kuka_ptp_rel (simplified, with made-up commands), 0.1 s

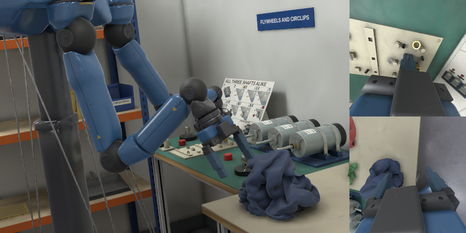R joints 12 6 125 0 -105 33, 506 -306 190, 43 -9 -90, -65 -72 -24, 94. L joints 56 27 67 0 -94 69, 367 643 22, -1 0 -100, 81 58 -1, 3. Torso joints 683. Camera 595 -1547 562, -19 97 -18, 98 17 -11

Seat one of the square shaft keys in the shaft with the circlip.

R: PTP_REL {A1 0.10, A2 -0.03, A3 0.03, A4 0.07, A5 0.00, A6 -0.05}
L: PTP_REL {A1 -0.20, A2 -1.68, A3 4.73, A4 0.10, A5 -0.90, A6 -0.29}
L: GRIP(0.0)
